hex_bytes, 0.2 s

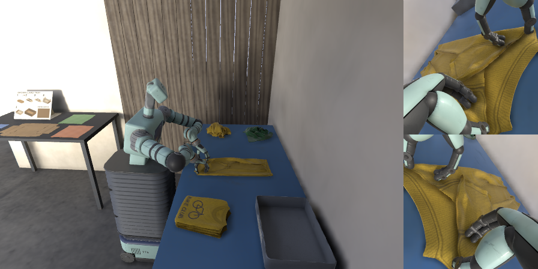R -19 833 1238, 0 100 0, 95 0 30, 34, tips 12 16 104, 18 63 105, 4 63 105. L -11 833 1382, 1 100 0, -89 1 45, 33, tips 13 -17 104, 18 -62 105, 3 -63 105. Base. Camera 848, -1 42 91, 100 2 0

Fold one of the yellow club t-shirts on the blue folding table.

7F77FC80A800800800927800800800800800800800800800800800800800800800939800800800800800800800800800800800800
